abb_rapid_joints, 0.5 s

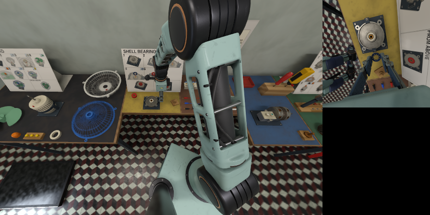R joints -50 38 -7 103 6 40 103, 383 343 72, 0 -1 -100, 90 44 0, 32. Torso joints 363. Camera -19 163 680, 46 21 -86, 41 -91 0
MoveAbsJ [-49.7,37.5,-6.9,103.4,5.8,39.7,103.4], vmax, fine, tool0;
g_MoveTo 32.2;
Set_torso [362.6];

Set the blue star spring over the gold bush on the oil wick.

MoveAbsJ [-55.7,40.7,-5.9,97.6,5.8,42.1,112.9], vmax, fine, tool0;
g_MoveTo 26.5;
